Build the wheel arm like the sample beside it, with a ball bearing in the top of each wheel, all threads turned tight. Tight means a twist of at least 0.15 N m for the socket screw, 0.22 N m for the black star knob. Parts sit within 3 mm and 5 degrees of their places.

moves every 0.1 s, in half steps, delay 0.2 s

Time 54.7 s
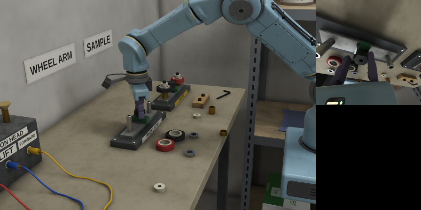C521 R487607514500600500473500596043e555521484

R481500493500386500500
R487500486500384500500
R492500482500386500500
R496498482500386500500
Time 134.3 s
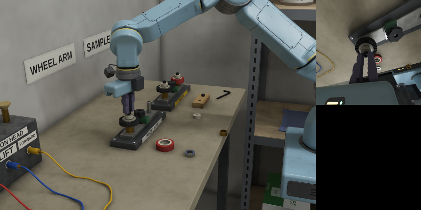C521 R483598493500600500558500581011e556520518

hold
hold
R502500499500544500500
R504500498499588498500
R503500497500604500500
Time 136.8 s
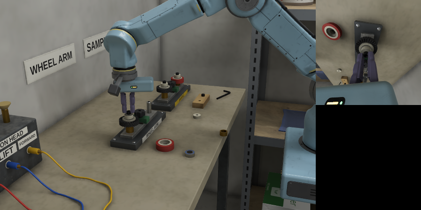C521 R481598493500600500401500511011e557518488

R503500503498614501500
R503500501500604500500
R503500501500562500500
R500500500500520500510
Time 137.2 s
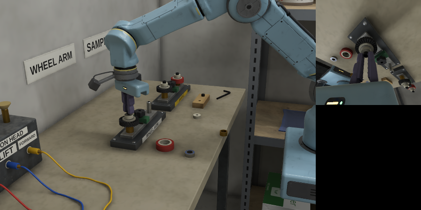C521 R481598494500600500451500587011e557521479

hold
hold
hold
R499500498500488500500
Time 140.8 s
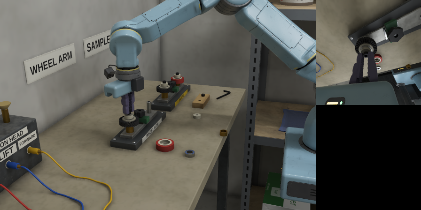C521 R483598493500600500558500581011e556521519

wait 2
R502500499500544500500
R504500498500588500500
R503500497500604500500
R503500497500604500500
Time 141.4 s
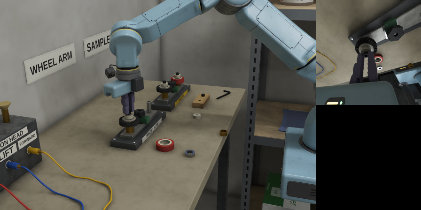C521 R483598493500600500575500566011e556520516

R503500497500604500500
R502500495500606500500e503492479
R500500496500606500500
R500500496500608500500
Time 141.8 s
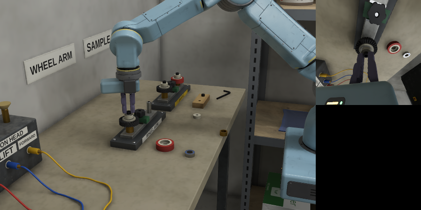C521 R483598492500600500600500503011e557518512

R500500496500608500500
R498500496500608500500
R498500496500610500500
R498500496499610498500
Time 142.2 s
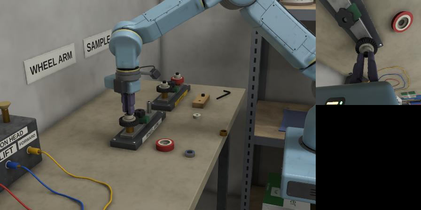C521 R483598491499600500563500423011e558517505

R497500499499610498500
R497500499499612498500
R498500501499614498500
R498500501499616498500
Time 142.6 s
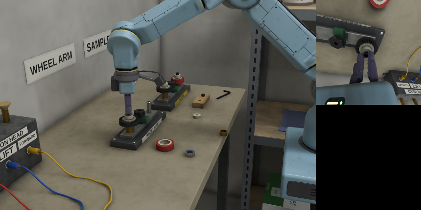C521 R482598491500600500485500401011e558517498

R499500503499616498500
R499500503500616500500
R500500504500616500500
R500500504497614499500
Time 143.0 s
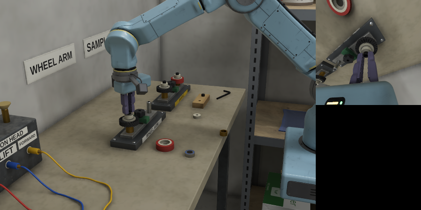C521 R481598492500600500415500448011e557518491

R502500504497616499500
R502500504500614500500
R503500503500614500500
R503500503498614501500
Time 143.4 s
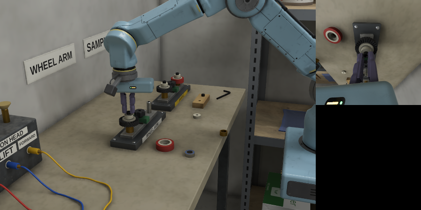C521 R481598493500600500402500522011e557519486

R503500503498606501500
R503500501500562500500
hold
R500500500500502500500
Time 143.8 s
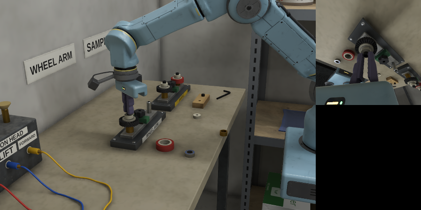C521 R481598494500600500451500587011e557521479

hold
R500500500500500500510
R498500501
R499500503
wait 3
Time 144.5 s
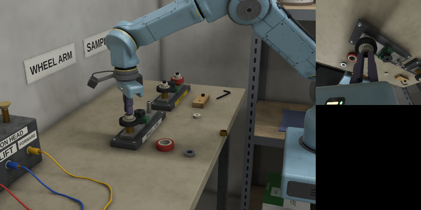C521 R481598494500600500459500591011e557521478

hold
hold
hold
R500496500
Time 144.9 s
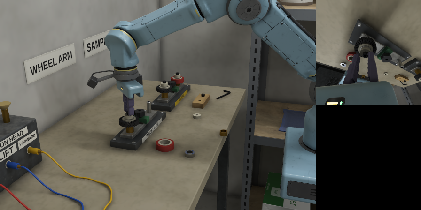C521 R481598494500600500459500591021e557521478

R500492500
R500486500
R501480502
R510478502500498500500
R521480503500494500500
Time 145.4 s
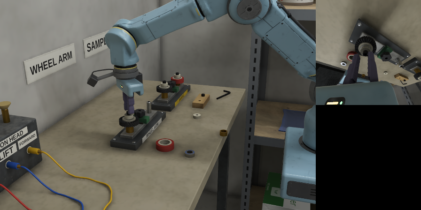C521 R481596494500600500459500591021e558520479

R544490504500490500500
R564504506500486500515
R583516508500480500500
R598526512500476500500
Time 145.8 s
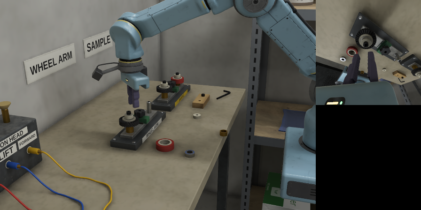C521 R488593495500600500454500589021e565513479

R602534512500476500500
R604540512502476499500
R604542512501476497500
R604540512499476498500
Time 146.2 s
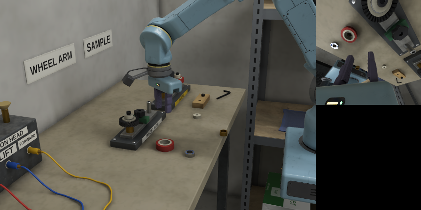C521 R510599497499600500439500579036e578503482

R605542513500476500500
R602540511500476500500
R588534510499478498500
R572528509499484498500
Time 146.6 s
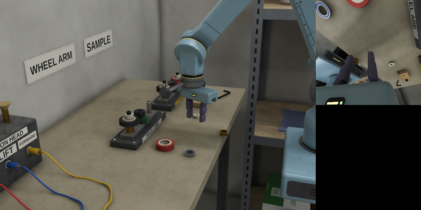C521 R530607500499600500427499568036e586498485

R551520505500490500500
R530512504502492499500
R514506502
hold
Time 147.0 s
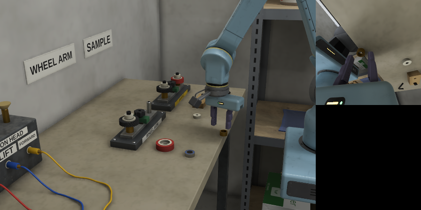C521 R547614501499600500418499557036e591495489

hold
hold
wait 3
R500508500
R502516499
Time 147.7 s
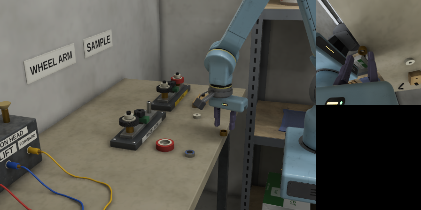C521 R548614502500600500417500556036e591495489

R502520499
R500520500498500501500
R500518500
R500512500
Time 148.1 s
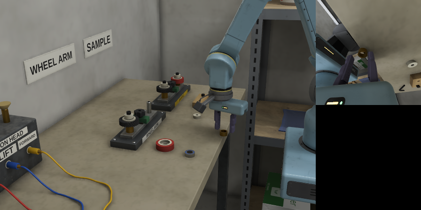C521 R548618501500600500418500557036e587496489

R500504500
hold
hold
R500500500500500500465
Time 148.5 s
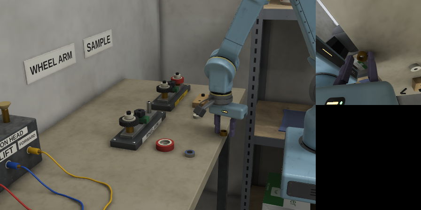C521 R548620501500600500417500556036e586497489

hold
hold
hold
hold
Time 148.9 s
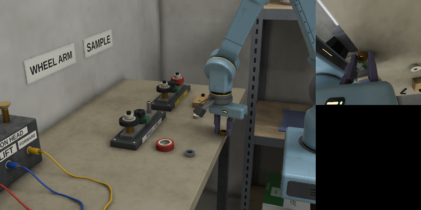C521 R548620501500600500417500557022e586497489

hold
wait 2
R500494500
R498484501
R491468504500498500500
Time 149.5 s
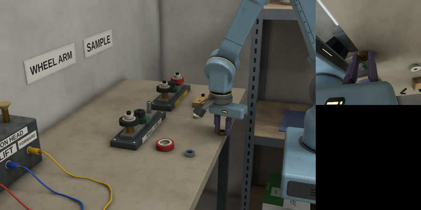C521 R548620501500600500417500556022e586497489

R478456510500492500500
R456444520500486500500
R435434530502480499500
R415440539502474499500
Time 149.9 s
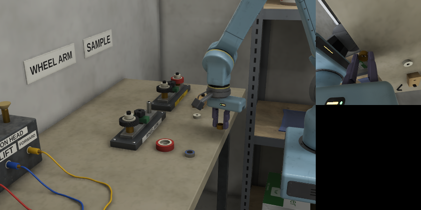C521 R544612503500600499415500553022e591494491

R401450548500470500500
R394466551500466500500
R395480548501466502500
R393492549501466502500
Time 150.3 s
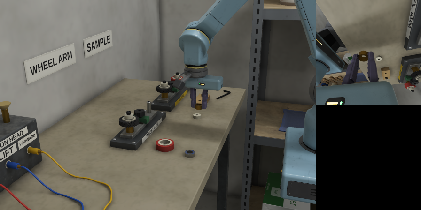C521 R528601511501600500407501537022e587496493

R396500547501468502500
R409504542500472500500
R425506534500476500500
R449510523501484502500
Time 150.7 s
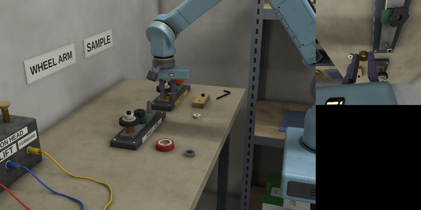C521 R502598523500600500401500510022e568508500

R471514513501490502500
R487510506
hold
hold
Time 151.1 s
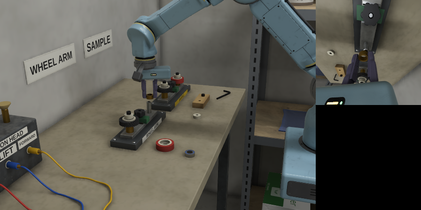C521 R493600527500600500400500499022e562513503

hold
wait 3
R499504498
R499508498
R499510498
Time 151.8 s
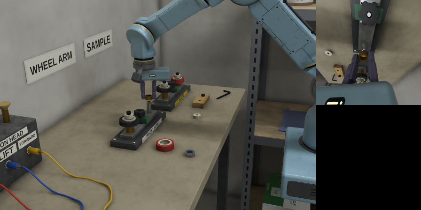C521 R492601527500600500400500499022e562513503

R500510500
R500512500
R500512500
hold
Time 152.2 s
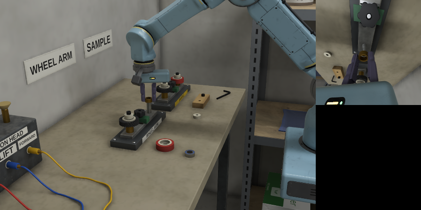C521 R492603527500600500400500499022e561513503

R500502500
hold
hold
R500512500
R500522500
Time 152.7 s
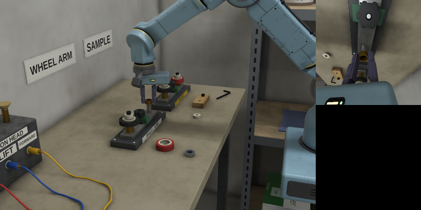C521 R492604527500600500400500499022e560514503

R500532500
R500532500
R500526500
R500516500
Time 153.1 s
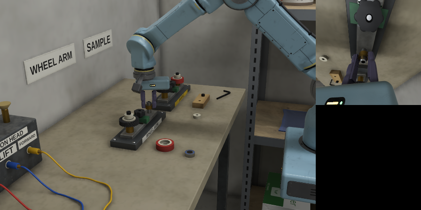C521 R492609527500600500400500499022e559516503

R500508500
hold
hold
R497502499500500500510
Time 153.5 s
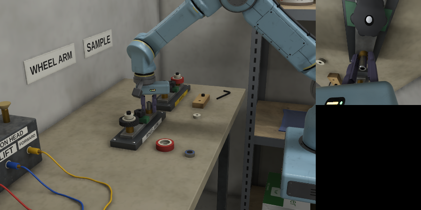C521 R492612527500600500400500499022e557517503

R496500500500500500509
R496500500
hold
hold
hold
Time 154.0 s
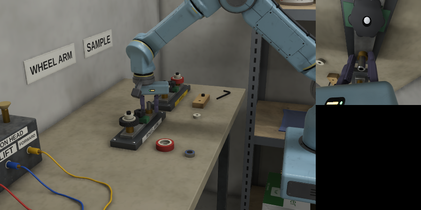C521 R492612527500600500400500499031e557518503

hold
R500494500
R500486500
R500474500
R500464500
R501452497
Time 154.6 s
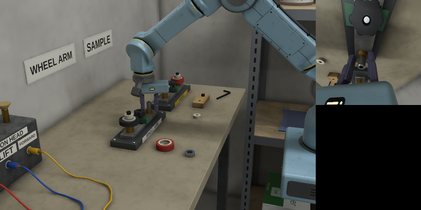C521 R492611527500600500400500499031e557517503

R503446492
R505452478
R506462460500500500529
R511476438
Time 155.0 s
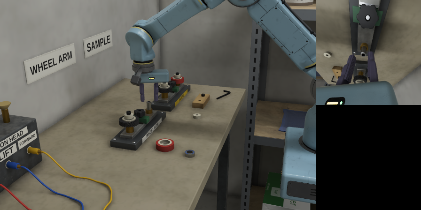C521 R492599526500600500400500499031e563512502

R514488419
R515502407
R517514402
R518534399
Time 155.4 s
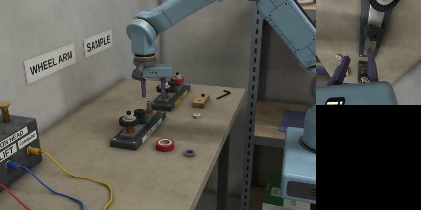C521 R494595514500600500400500499052e566509496

R518552404
R515562416
R512562431498500501500
R508548450
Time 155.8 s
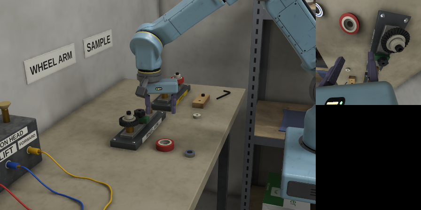C521 R498604490500600501400500499060e567510483

R505530472
R503512488
R501504497
hold
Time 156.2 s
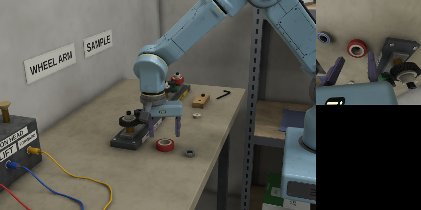C521 R500613480500600500400500499060e566512479

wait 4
R500508500
R501518502
R501526502
R500526500
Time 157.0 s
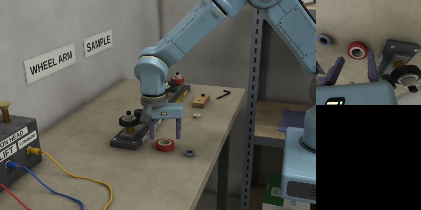C521 R500614480500600500400500499060e565513479

R500522500
R500516500
R503508501
R504502500
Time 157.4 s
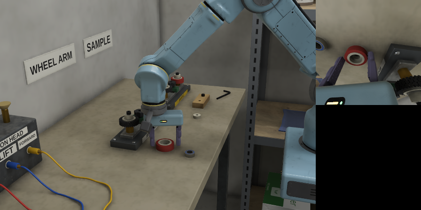C521 R500619481500600500400500499060e563515479

hold
hold
R499500498500500500460
R500500500500500500460
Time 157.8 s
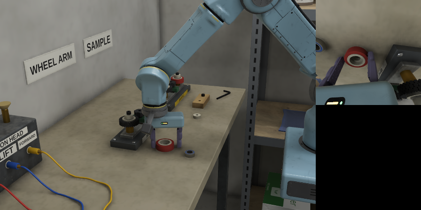C521 R501620481500600500400500499060e563515479

R500500500500500500460
R500500500500500500460
R500500500500500500490
R500500500500500500490
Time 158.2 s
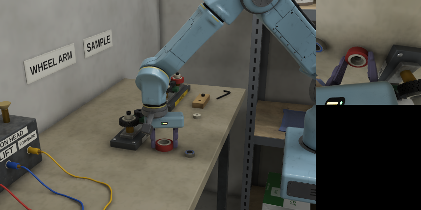C521 R500620481500600500400500499049e563515479

R500500500500500500490
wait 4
R500490500
R501478502
R499458512
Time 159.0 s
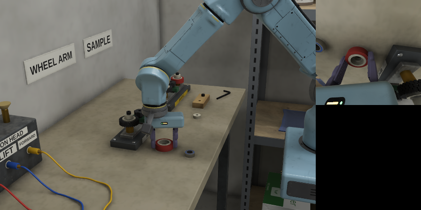C521 R500619481500600500400500499049e563515479

R494440525
R489428547
R482424567
R477438590
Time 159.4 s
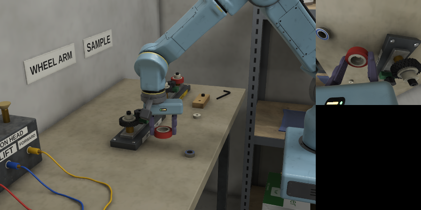C521 R499607486499600500400499499049e567510483

R475458604
R474480611502500499500
R473492609
R476504597
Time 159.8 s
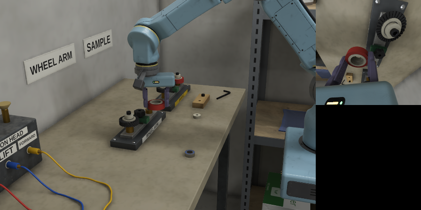C521 R495597505500600500400500499049e567509491

R481512579
R486516555
R492518530
R497512512
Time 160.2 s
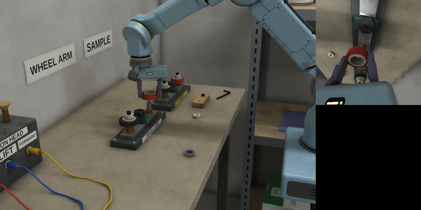C521 R490599526500600500400500499049e560514502

hold
hold
hold
hold
hold
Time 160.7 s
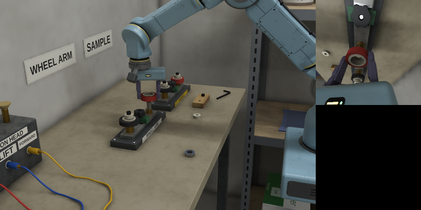C521 R489600527500600500400500499049e559515503

hold
R499504498
R497506499
R497510499
R500510500
R500510500
R500510500
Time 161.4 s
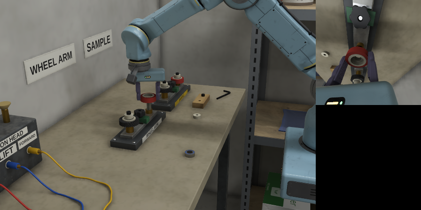C521 R489602527500600500400500499049e559515503

hold
hold
R500500500
hold
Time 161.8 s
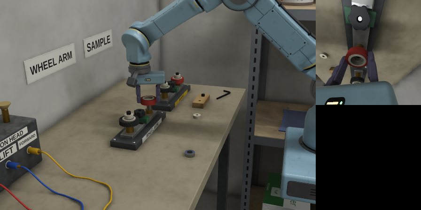C521 R489604527500600500400500499049e558516503

R500502500
R500514500
R500526500
R500526500
R500518500
hold
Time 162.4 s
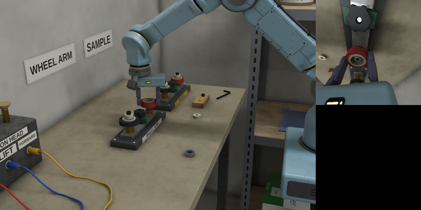C521 R489607527500600500400500499049e557517503

R500502500
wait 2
R497500499500500500510
R496500500
R496500500
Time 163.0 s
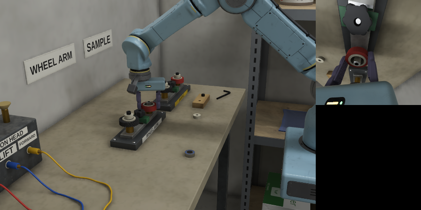C521 R489609527500600500400500499049e556518503

hold
hold
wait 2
R500490500
R500478500
